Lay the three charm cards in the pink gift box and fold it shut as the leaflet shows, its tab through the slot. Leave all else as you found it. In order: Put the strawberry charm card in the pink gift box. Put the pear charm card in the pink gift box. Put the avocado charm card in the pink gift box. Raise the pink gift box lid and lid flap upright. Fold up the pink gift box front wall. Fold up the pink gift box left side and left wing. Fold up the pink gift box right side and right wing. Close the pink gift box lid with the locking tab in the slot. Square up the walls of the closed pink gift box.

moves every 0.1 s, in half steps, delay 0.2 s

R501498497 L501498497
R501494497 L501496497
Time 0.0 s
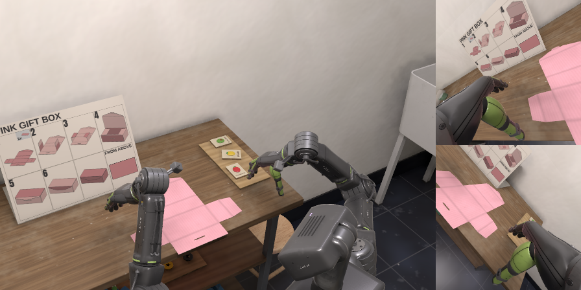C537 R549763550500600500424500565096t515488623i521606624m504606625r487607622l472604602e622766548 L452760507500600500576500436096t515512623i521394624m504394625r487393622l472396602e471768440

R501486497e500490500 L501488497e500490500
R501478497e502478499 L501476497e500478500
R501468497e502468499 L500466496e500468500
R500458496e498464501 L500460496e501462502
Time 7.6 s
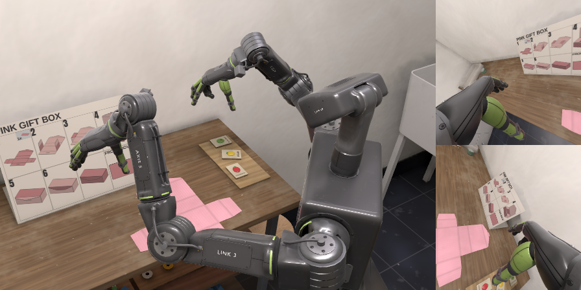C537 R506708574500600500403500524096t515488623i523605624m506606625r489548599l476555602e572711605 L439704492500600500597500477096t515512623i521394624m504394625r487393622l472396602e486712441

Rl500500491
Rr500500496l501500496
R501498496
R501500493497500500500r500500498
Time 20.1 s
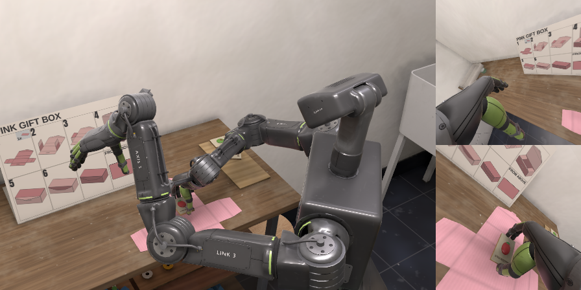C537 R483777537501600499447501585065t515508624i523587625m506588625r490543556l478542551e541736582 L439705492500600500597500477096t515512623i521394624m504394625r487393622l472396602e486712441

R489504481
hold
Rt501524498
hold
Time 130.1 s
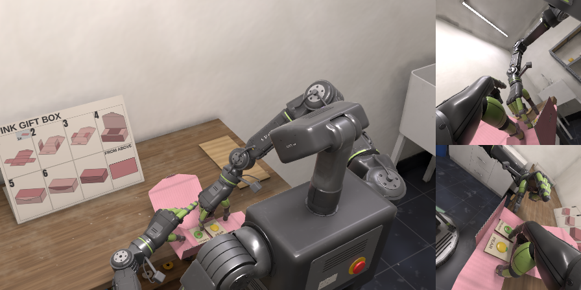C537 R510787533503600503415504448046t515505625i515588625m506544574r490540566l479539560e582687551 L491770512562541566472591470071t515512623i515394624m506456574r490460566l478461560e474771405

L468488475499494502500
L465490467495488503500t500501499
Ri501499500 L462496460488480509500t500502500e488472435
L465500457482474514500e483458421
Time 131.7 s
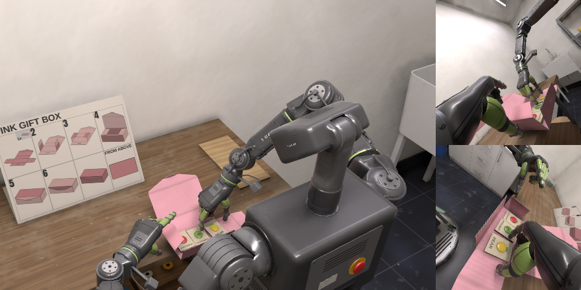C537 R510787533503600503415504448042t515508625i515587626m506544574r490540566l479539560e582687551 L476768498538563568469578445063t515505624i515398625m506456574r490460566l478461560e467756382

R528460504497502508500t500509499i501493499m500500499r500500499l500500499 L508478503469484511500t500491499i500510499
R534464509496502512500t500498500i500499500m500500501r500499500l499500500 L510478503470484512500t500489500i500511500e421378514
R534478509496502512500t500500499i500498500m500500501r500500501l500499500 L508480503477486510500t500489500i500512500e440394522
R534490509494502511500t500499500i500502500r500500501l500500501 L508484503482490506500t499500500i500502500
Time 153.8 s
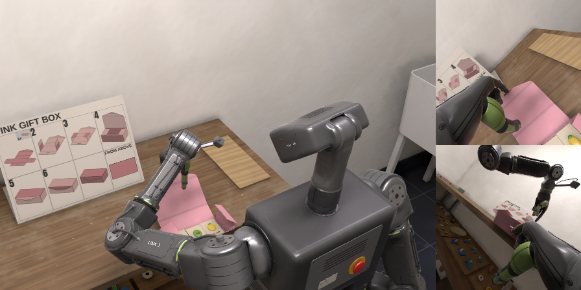C537 R515799502430567525437426523072t515488623i515606624m506544574r490540566l479539559e637776462 L481757547500600499537499407045t515494624i515412626m506457574r490460566l479461560e457737463

R489498517 L471496551
R489498517 L469496549
R490498515 L470498548
R494498511 L470500548
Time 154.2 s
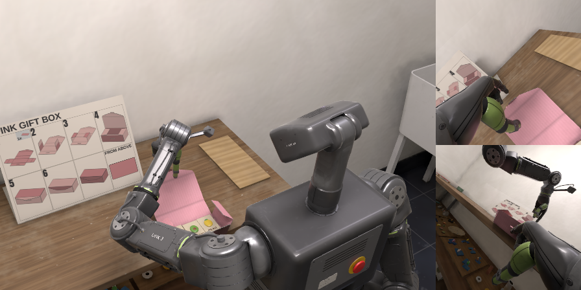C537 R512799507430567525437426523072t515488623i515606624m506544574r490540566l479539559e634777466 L474756559500600499537499407045t515494624i515412626m506457574r490460566l479461560e460733469

R498498506 L472504549
R499498502 L473504547
R500498500 L475504542
L481500531
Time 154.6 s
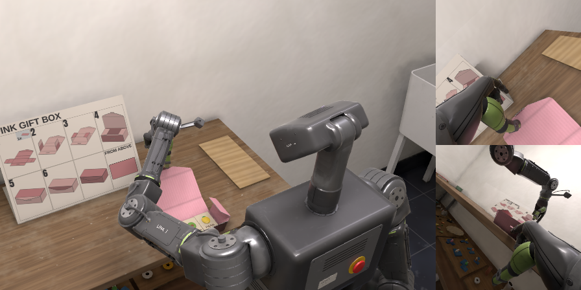C537 R511799509430567525437426523072t515488623i515606624m506544574r490540566l479539559e633778469 L468756569500600499537499407045t515494624i515412626m506457574r490460566l479461560e465729475

L488500519
L495498506
L500498500
hold
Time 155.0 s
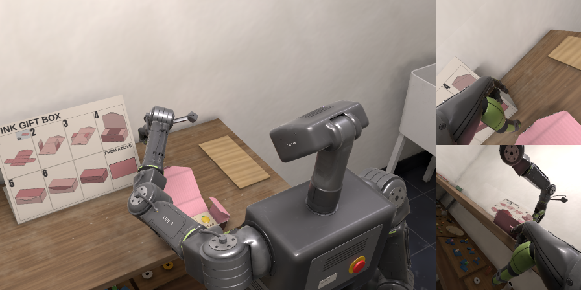C537 R510799510430567525437426523072t515488623i515606624m506544574r490540566l479539559e632778469 L463757578501600500537499407045t515494624i515412626m506457574r490460566l479461560e470724481

hold
R499498502 L502510501
R498498503 L502524501
R496500505 L503536502
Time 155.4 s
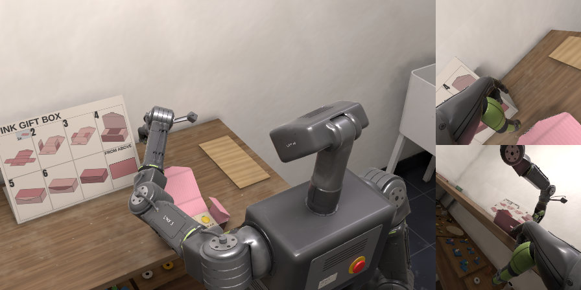C537 R510799510430567525437426523072t515488623i515606624m506544574r490540566l479539559e632778469 L462758578500600500537500407045t515494624i515412626m506457574r490460566l479461560e470724481

R496500505498502499500 L503542500497502500500
L510536487491502498500
L518522474487500495500e497502498
L524504463483500492500
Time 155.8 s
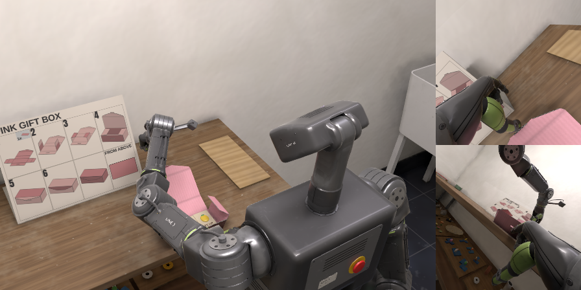C537 R509800511431567525437426524072t515488623i515606624m506544574r490540566l479539559e631779470 L463766579500600498537498407045t515494624i515412626m506457574r490460566l479461560e472727481

L523490457482500494500
L524484456482500494500t501502500
L525482456482500494500t501503500
L526484457482500494500
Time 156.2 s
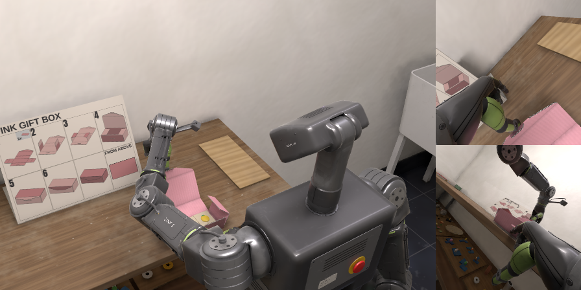C537 R510799511431567525437426523071t515488623i516605624m506544574r490540566l479539559e631779470 L468767571506599485536484408044t514493624i515412626m506457575r490460566l479461560e470727480

L526490457479500491500t500501500
L523498457476500492500
L525502458475500490500
L525510458473500489500
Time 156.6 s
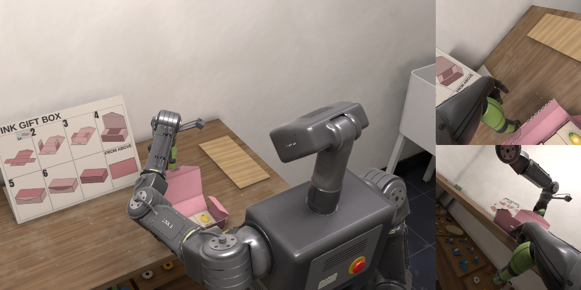C537 R510800511431567525437426524071t515488623i515605624m506544574r490540566l479539559e631779470 L474765561512595471535469412046t515495624i515412626m506457575r490460566l479461560e469727479

L524518460475500490500
L520518468478500493500
Ri499501500 L513514477482500494500
L507506488
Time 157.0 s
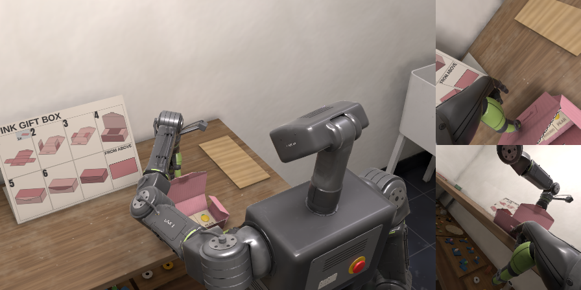C537 R510800511431567525437426524071t515488623i515605624m506544574r490540566l479539559e631779470 L479767552518587453532450419045t515495624i515412626m506457575r490460566l479461560e471728480

L502500494
Ri499502499
L500498497500500500500
Ri500503499
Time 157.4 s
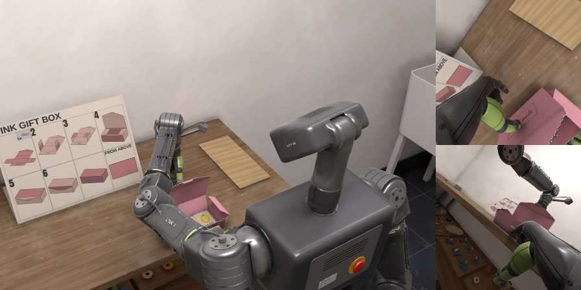C537 R510800511431567525437426524071t516488623i515604624m506544574r490540566l479539559e631779470 L480769549520583448531444423045t515495624i515412626m506457575r490460566l479461560e472728481

hold
Ri500504499
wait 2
Ri500503499 L504504495497500500500
L507516491492500497500t500500499
L511528486487500495500
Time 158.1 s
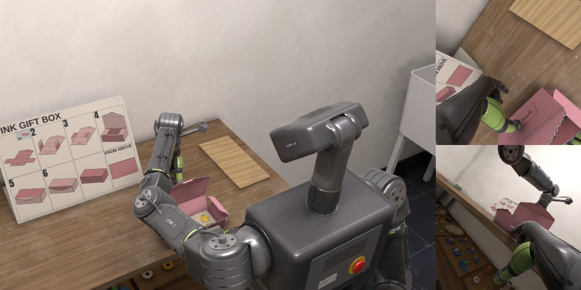C537 R510800511431567525437426524071t516488623i515605624m506544574r490540566l479539559e631779470 L480769549520583448530444423045t515495624i515412626m506457575r490460566l479461560e472728481

L514538483482500494500
L516534480485500496500
L517520475492500497500t501500501
L514508473498500499500e480516480
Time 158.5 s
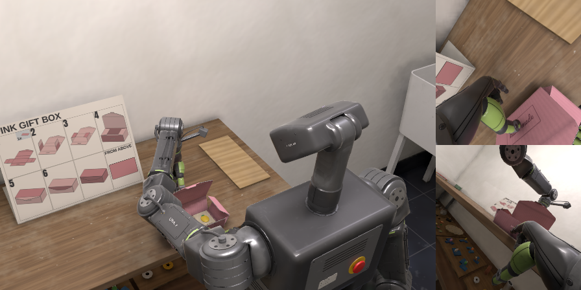C537 R510800511431567525437426524072t516488623i515606623m506544574r490540566l479539559e631779470 L483775547523577440528436429045t515494623i515412626m506457575r490460566l479461560e475729483

L514500473504500501500e467510474
L514494473508500503500e465510473
Ri499501500 L514492473508500503500e469512471
L515492474510500503500t502500500e469510471
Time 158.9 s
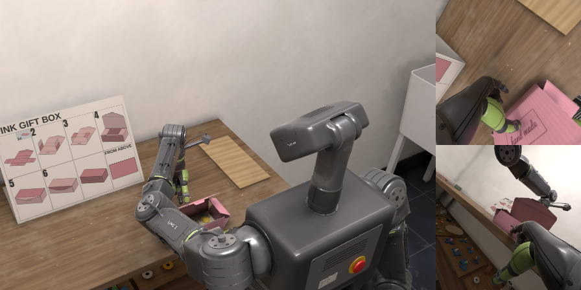C537 R510799511431567525437426523072t516488623i516607623m506544574r490540566l479539559e631779470 L486777542524575438528434430045t515494624i515412626m506457575r490460566l479461560e472732479

L514492475515500504500e467510467
L513494477515500504500t502501500e472510471
Ri499501500 L509496482512500504500t502501500
L507498488
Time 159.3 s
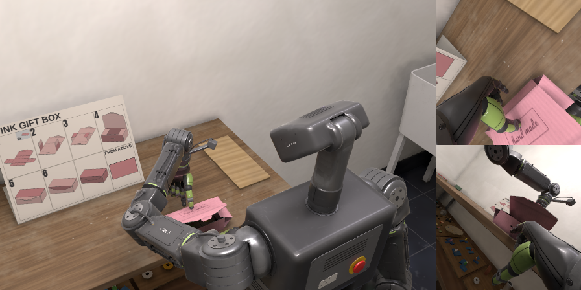C537 R510799511430567525437426523072t516488623i516606623m506544574r490540566l479539559e631779470 L489776537521581445530441425044t516494624i515412626m506457575r490460566l479461560e465734473

Lt501501500
Ri498501499
Ri498502499
hold
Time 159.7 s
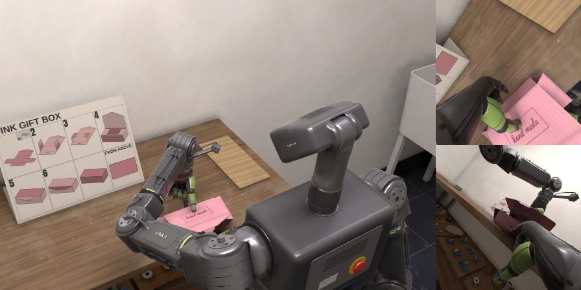C537 R510799511430567526437426523071t516488623i516605624m506544574r490540566l479539559e631779470 L490775534520584449531445422045t517494624i515412626m506457575r490460566l479461560e463735470

hold
hold
Ri498504498
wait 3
Ri498505498
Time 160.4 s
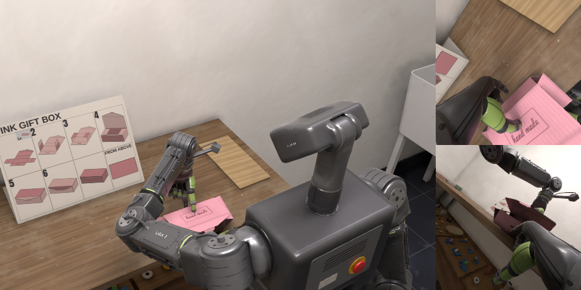C537 R510799511430567525437426523071t516488623i515604624m506544574r490540566l479539559e631779470 L490775534520584449530445422045t517495624i515412626m506457575r490460566l479461560e463735470

hold
Ri498505498
hold
L499502502
L496502505502500501500
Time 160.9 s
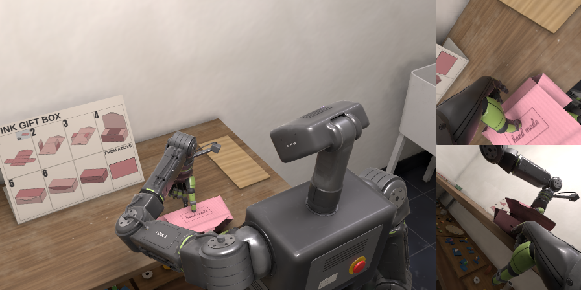C537 R510800511431567525437426523071t516488623i515605624m506544574r490540566l479539559e631779470 L490775534520584449530445422045t517495624i515412626m506457575r490460566l479461560e463735470

Ri499504498 L493504509t501500501
L490504513
L489506514
L488506516
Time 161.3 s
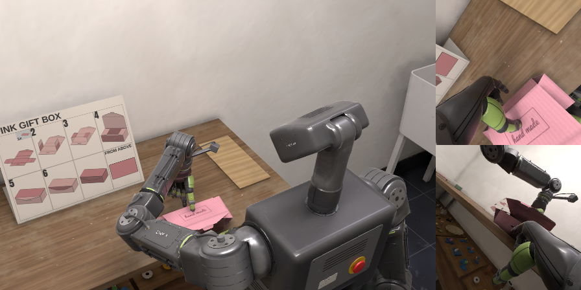C537 R510800511431567526437426523072t516488623i515606623m506544574r490540566l479539559e631779470 L489776536520584449531445422045t518494625i515412626m506457575r490460566l479461560e463735470

L489506517
L488504519
L487500520t500500499
Ri500503499 L486494525504500501500
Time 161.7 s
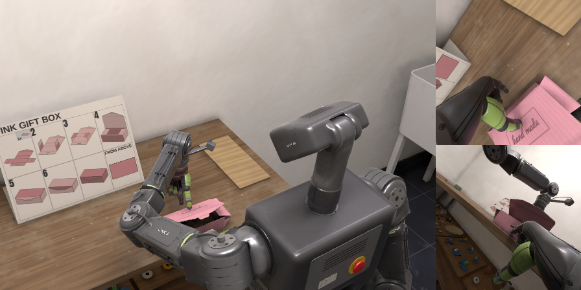C537 R510799511431567526437426523072t516488623i514606623m506544574r490540566l479539559e631779470 L486778540520584449530445422046t518495625i515412626m506457575r490460566l479461560e465734472

L483490528508500503500
L482488529509500505500
Ri501502499 L481486531512500504500
Ri501501500 L483488532513500505500
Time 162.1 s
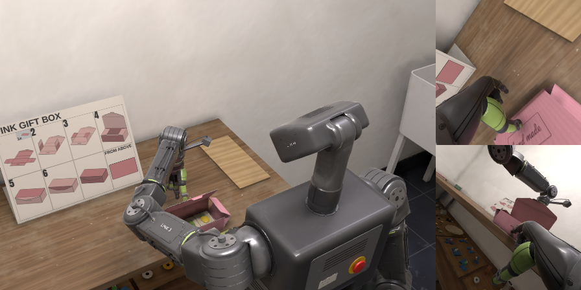C537 R510800511431567526437426524072t516488623i515607623m506544574r490540566l479539559e631779470 L483777545519585451531447421046t518495624i515412626m506457575r490460566l479461560e467731475

L481490531516500505500
Ri500501500 L481490531518500506500t499500500
L481486531515500507500t498500500
L483482528512500504500t498500500
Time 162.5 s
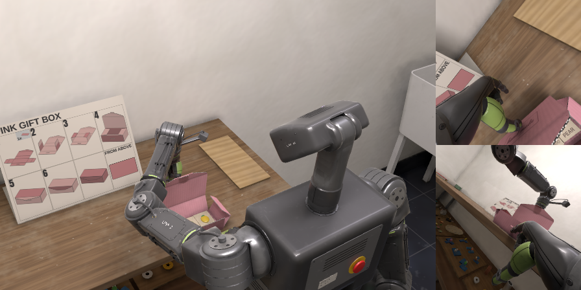C537 R510800511431567526437426524073t516488623i516607623m506544574r490540566l479539559e631779470 L478775553516590459533456416045t518494624i515412626m506457575r490460566l479461560e468729477

Ri500499500 L487474523508500503500t498500500
L490466515
L494466511500500500500
L496474505
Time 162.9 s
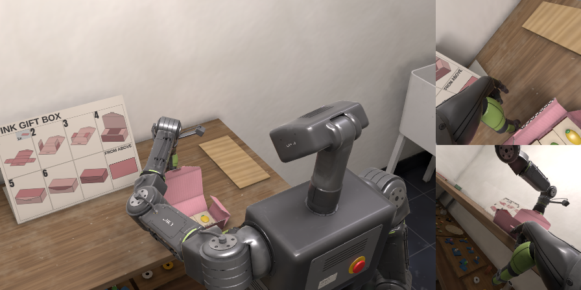C537 R510800511431567526437426524071t516488623i516604624m506544574r490540566l479539559e631779470 L474771560512594467534465413045t515494624i515412626m506457575r490460566l479461560e469727479

L499482502
hold
hold
hold
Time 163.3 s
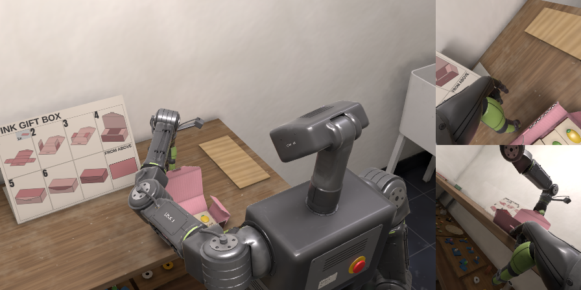C537 R510800511431567525437426524070t516488623i516602625m506544574r490540566l479539559e631779470 L473766562513594467534465413045t515494624i515412626m506457575r490460566l479461560e470723481

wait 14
R507492495502498501500t499504501i499498500
R517486491502496501500t499516501i499489500
R530480485499494502500
R540472485498492499500t500511500i500493499
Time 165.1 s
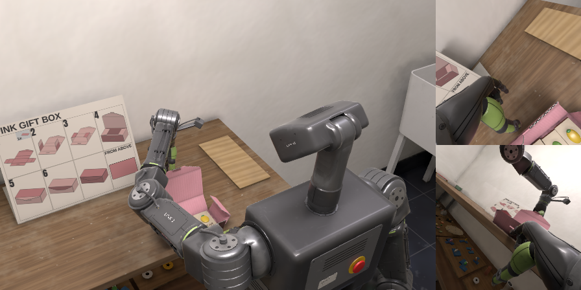C537 R511799510430567525437426523065t515491624i515598626m506544574r490540566l479539559e632779470 L473766562513594467534465413045t515494624i515412626m506457575r490460566l479461560e470723481

R545460495500488497500t500503500i500499500r500500499
R548448507500484497500t500504500i500497500m500500498r500501498l500500499
R546438523498482496500t500501500i500498500m500500501r500500501l500500501
R543434533499482494500m500500501r500500501l500500501
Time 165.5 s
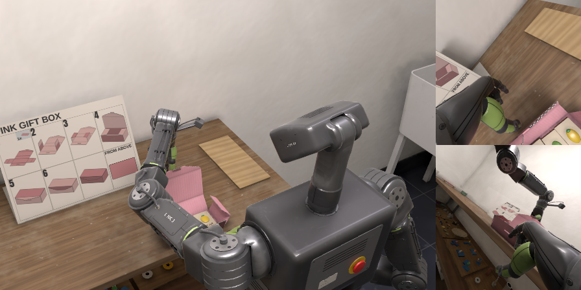C537 R520792509429568520435427518047t515505624i515590626m506544574r490540565l479539559e643774476 L473766562513594467534465413045t515494624i515412626m506457575r490460566l479461560e470723481

R533432539498482493500
R520434543497480490500
R493442551499480489500e495428633
R470448558498482486500e466442618
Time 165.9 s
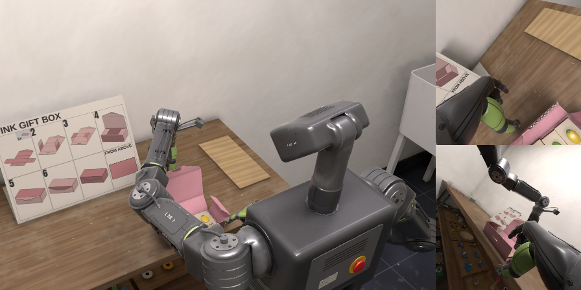C537 R529778517431572509429431510045t515506624i515588626m506544574r490540566l478539560e655762501 L473766562512594467534465413045t515494624i515412626m506457575r490460566l479461560e470723481

R456454560500484484500e449454605
R450460557500486487500e440456593
R444470555499488492500e437462578
R442480551499490494500
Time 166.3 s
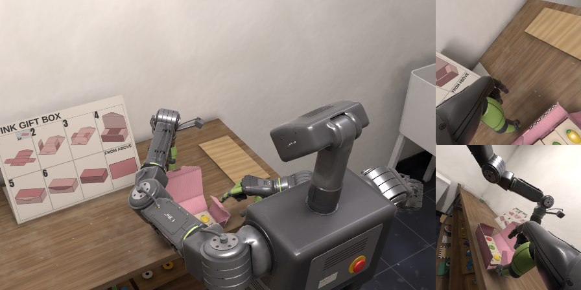C537 R522768530439579500421439501045t515506624i515588626m506544574r490540566l478539560e649749527 L473766562512594467534465413045t515494624i515412626m506457575r490460566l479461560e470723481

R453488537500494497500
R469492524
R484496510
hold
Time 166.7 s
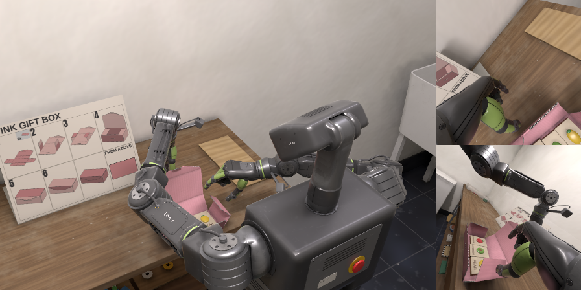C537 R511765541443582496418443496045t515506624i515588626m506544574r490540566l478539560e636743540 L473766562513594467534465413045t515494624i515412626m506457575r490460566l479461560e469723481

hold
hold
hold
hold
hold
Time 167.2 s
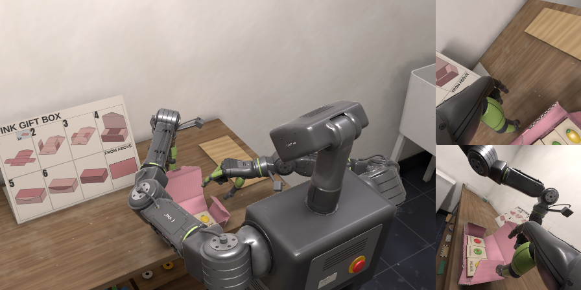C537 R510765542442582496418442496045t515506624i515588626m506544574r490540566l478539560e633743541 L473766562513594467534465413045t515494624i515412626m506457575r490460566l479461560e469723481

R498496496
hold
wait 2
R492504494
R485510493501498498500
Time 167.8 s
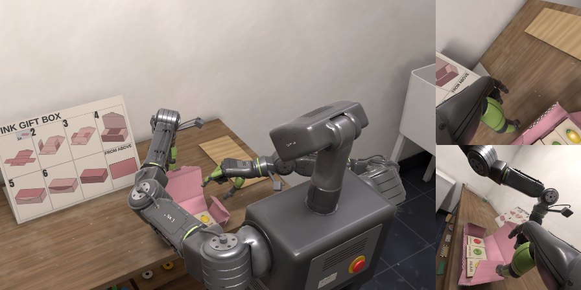C537 R510764542442582496418442496045t515506624i515588626m506544574r490540566l478539560e633743541 L473766562513594467534465413045t515494624i515412626m506457575r490460566l479461560e469723481

R481514492
R481516492
R485518490
R487516490
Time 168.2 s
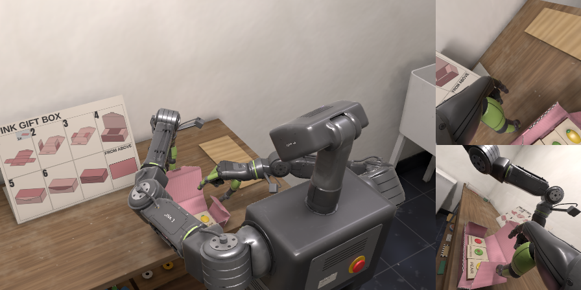C537 R507767541443582496418443495045t515506624i515588626m506544574r490540566l478539560e630745541 L473766562512594467534465413045t515494624i515412626m506457575r490460566l479461560e469723481

R486512489
R483508486
R483508486
R481508488
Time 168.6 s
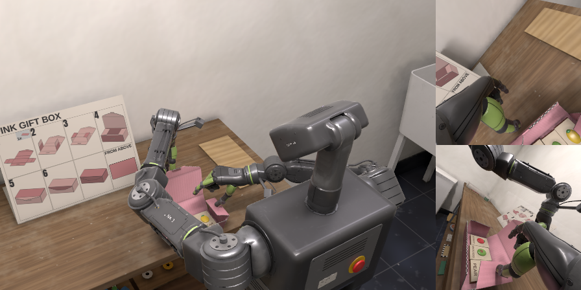C537 R503771539443582496418443495045t515506624i515588626m506544574r490540566l478539560e627748540 L473766562512594467534465413045t515494624i515412626m506457575r490460566l479461560e469723481

R481508488
R483510486
R484510488t501499500
R483510486
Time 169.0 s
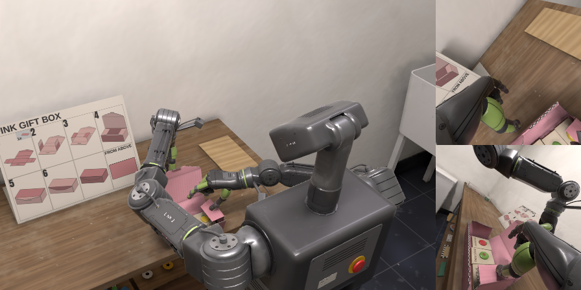C537 R499773537443582496418443495045t515506624i515588626m506544574r490540566l478539560e623751539 L473766562513594467534465413045t515494624i515412626m506457575r490460566l479461560e469723481

R484510488
R484510488
R486508489
R489508491500502500500
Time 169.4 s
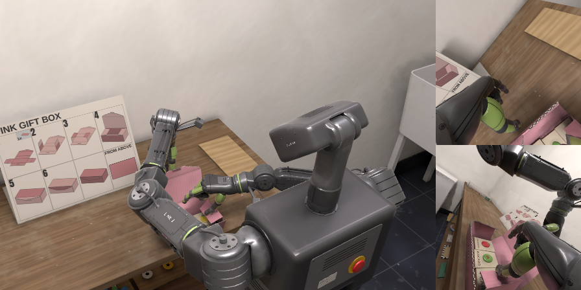C537 R496776534443582496418443495045t516506624i515588626m506544574r490540566l478539560e620754538 L473766562513594467534465413045t515494624i515412626m506457575r490460566l479461560e469723481

hold
hold
R500496497
hold
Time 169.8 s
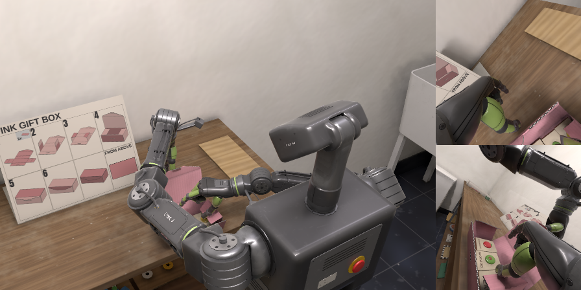C537 R494777533443582497418443495045t516506624i515588626m506544574r490540566l478539560e617757536 L473766562513594467534465413045t515494624i515412626m506457575r490460566l479461560e469723481

hold
hold
R507490501
R515480504t499499500
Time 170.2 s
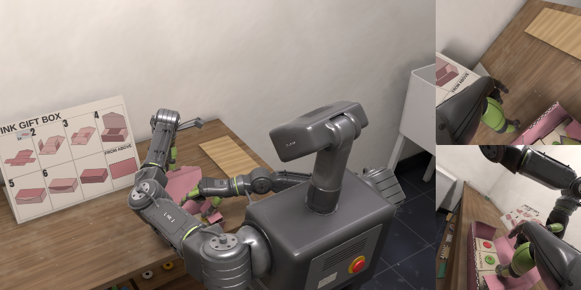C537 R494777533443582497418443495045t516506624i515588626m506544574r490540566l478539560e617757536 L473766562513594467534465413045t515494624i515412626m506457575r490460566l479461560e469723481

R521476509
R524474511t499500500
R526474513
R527474514
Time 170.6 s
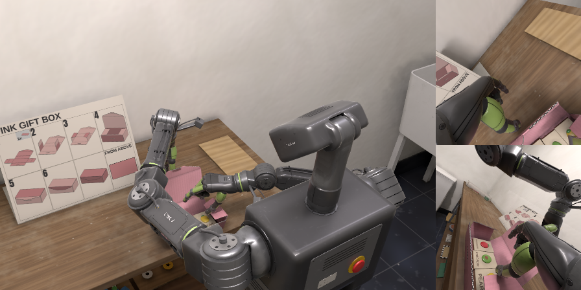C537 R497773535443582497418443495046t515505624i515588626m506544574r490540566l478539560e620754537 L473766562513594467534465413045t515494624i515412626m506457575r490460566l479461560e469723481

R529474515
R529474515
R524478511
R518482509
